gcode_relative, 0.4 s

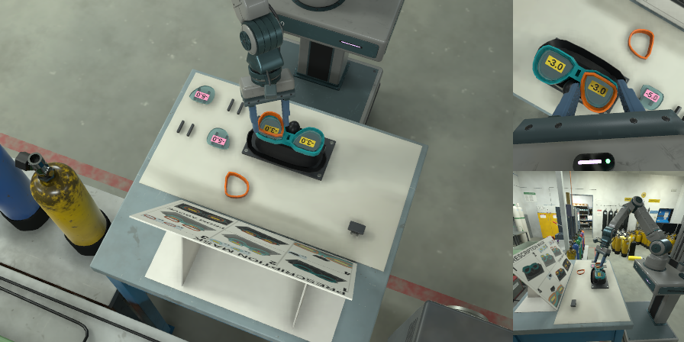R 515 41 103, 32 22 -92, 57 -82 0, 58. Camera 1158 271 1288, -40 -16 -90, -37 93 -1

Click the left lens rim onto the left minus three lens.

G91 G1 X0.2 Y0.3 Z-11.9 A0.0 B0.0 C0.0 S48.4
